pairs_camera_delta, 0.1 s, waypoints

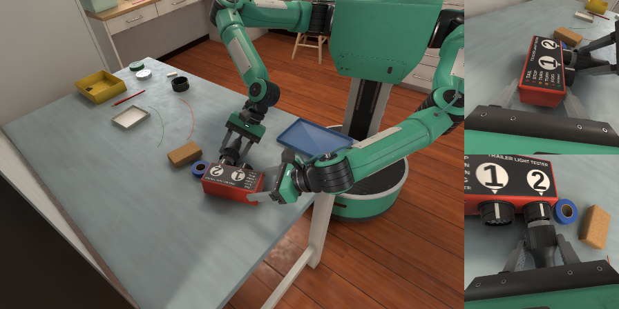R -2 -2 868, -44 83 34, -88 -47 0, 54. L 66 82 755, -77 19 61, 35 -67 65, 75. Camera 1429, -11 -72 -69

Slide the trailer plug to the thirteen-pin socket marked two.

R: position x=-5 y=+8 z=-8 rotation rx=+0.1 ry=-0.1 rz=-0.1 grip=-10 | L: position x=+0 y=+1 z=+0 rotation rx=+0.0 ry=-0.1 rz=-0.1 grip=-10
